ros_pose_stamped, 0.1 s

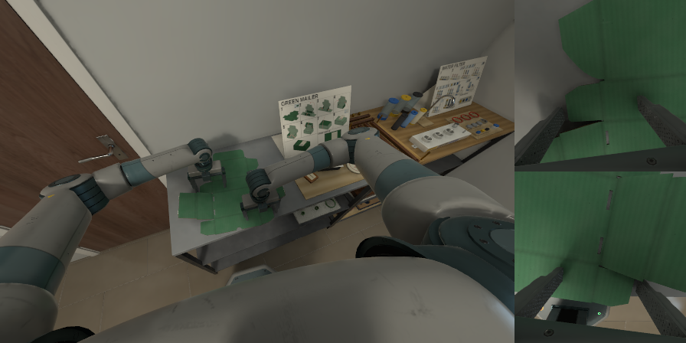R 398 -107 18, 0 -5 -100, 0 -100 5, 120. L 585 93 19, 1 6 -100, 0 -100 -6, 120. Base. Head -14 54. Camera 124 -18 736, 56 -14 -81, -25 -97 0
right_pose: {position: {x: 0.3978, y: -0.1073, z: 0.0180}, orientation: {x: 1.000, y: -0.001, z: -0.002, w: 0.025}}
right_gripper: {position: 0.1196}
left_pose: {position: {x: 0.5849, y: 0.0931, z: 0.0187}, orientation: {x: -1.000, y: -0.001, z: -0.005, w: 0.030}}
left_gripper: {position: 0.1196}
base: {forward: 0.0000, left: 0.0000, turn_left: 0.000}
head: {pan: -0.251, tilt: 0.949}

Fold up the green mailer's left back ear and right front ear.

right_pose: {position: {x: 0.3981, y: -0.1096, z: 0.0093}, orientation: {x: 1.000, y: -0.005, z: 0.000, w: 0.014}}
right_gripper: {position: 0.1201}
left_pose: {position: {x: 0.5835, y: 0.0948, z: 0.0103}, orientation: {x: -1.000, y: 0.001, z: 0.001, w: 0.015}}
left_gripper: {position: 0.1202}
base: {forward: -0.0001, left: -0.0001, turn_left: 0.000}
